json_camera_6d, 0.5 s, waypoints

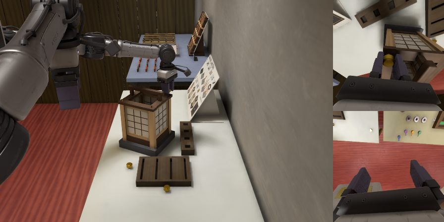R -204 -38 667, 1 89 45, 24 43 -87, 94. L 6 -104 1486, 2 89 45, -55 39 -74, 25. Base. Camera 854, -2 -89 -45
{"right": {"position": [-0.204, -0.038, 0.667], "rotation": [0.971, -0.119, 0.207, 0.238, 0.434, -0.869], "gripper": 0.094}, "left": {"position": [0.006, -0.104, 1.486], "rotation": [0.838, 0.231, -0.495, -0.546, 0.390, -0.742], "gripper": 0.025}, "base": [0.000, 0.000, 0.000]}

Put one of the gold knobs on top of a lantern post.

{"right": {"position": [-0.204, -0.039, 0.667], "rotation": [0.971, -0.119, 0.207, 0.238, 0.434, -0.869], "gripper": 0.094}, "left": {"position": [0.006, -0.095, 1.491], "rotation": [0.838, 0.229, -0.495, -0.545, 0.390, -0.742], "gripper": 0.016}, "base": [0.000, 0.000, 0.000]}
